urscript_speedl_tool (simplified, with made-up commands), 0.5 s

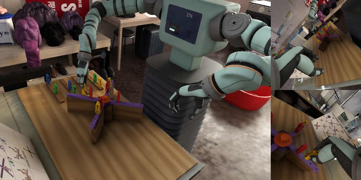R -192 526 792, 0 100 -2, -18 -2 -98, 5, tips 13 27 104, 13 53 105, 6 37 54. L 174 362 446, 0 100 1, 85 1 -53, 31, tips 12 -18 104, 18 -61 105, 4 -62 105. Base. Camera 703, 5 55 83, 100 -9 0

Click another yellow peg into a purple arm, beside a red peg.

right: speedl(in_tool([0.000, 0.000, 0.011, 0.01, -0.01, 0.00]), a=5)
right: rq_move(255)
right: set_thumb([0.000, 0.000, 0.000])
right: set_index([0.000, 0.000, 0.000])
right: set_middle([0.000, 0.000, 0.000])
left: speedl(in_tool([0.000, 0.000, 0.000, 0.00, 0.00, 0.00]), a=5)
left: rq_move(157)
left: set_thumb([0.000, 0.000, 0.000])
left: set_index([0.000, 0.000, 0.000])
left: set_middle([0.000, 0.000, 0.000])
set_base([0.000, 0.000, 0.000])
